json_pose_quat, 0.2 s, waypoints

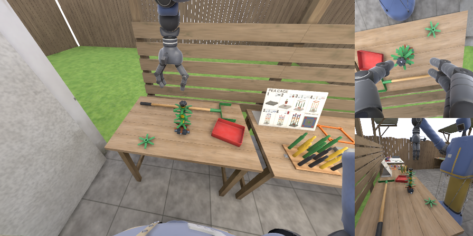R 706 43 393, -1 1 -100, 36 93 0, 87, tips 0 -61 177, 15 49 177, -15 49 177. Base. Head 1 43. Camera 139 -1 688, 73 2 -68, 2 -100 0
{"arm": {"position": [0.706, 0.043, 0.393], "rotation": [0.004, -0.183, -0.983, -0.003], "gripper": 0.087, "thumb": [0.000, -0.061, 0.177], "index": [0.015, 0.049, 0.177], "middle": [-0.015, 0.049, 0.177]}, "base": [0.000, 0.000, 0.000], "head": [0.022, 0.750]}

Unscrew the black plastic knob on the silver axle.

{"arm": {"position": [0.709, 0.027, 0.387], "rotation": [0.003, -0.230, -0.973, 0.001], "gripper": 0.071, "thumb": [0.000, -0.051, 0.177], "index": [0.015, 0.041, 0.169], "middle": [-0.015, 0.041, 0.169]}, "head": [0.020, 0.751]}
